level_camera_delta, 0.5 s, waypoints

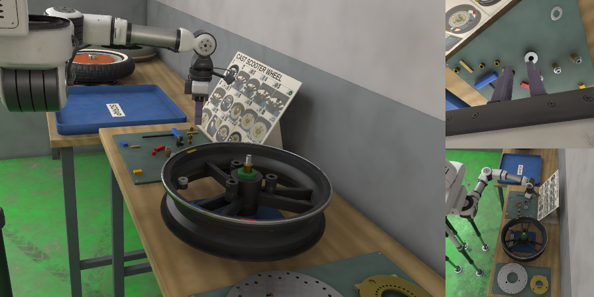R -38 431 1196, -1 100 0, 6 0 -100, 24. Base. Camera 541, 3 40 92, 100 -8 0

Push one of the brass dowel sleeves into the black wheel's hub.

R477544562501489500500 B500500500
